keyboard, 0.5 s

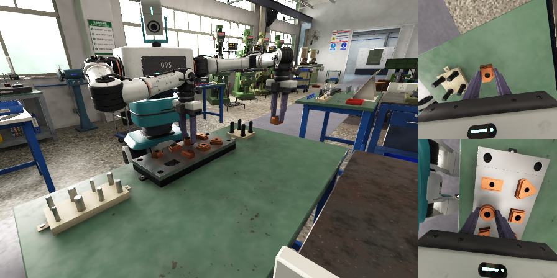R -93 304 787, 0 100 0, 73 0 -68, 46. L 309 240 873, 0 100 0, 54 0 -84, 36. Base. Camera 1184, -1 36 93, 100 2 0

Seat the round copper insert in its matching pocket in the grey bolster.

R> f8 z13 L> x36
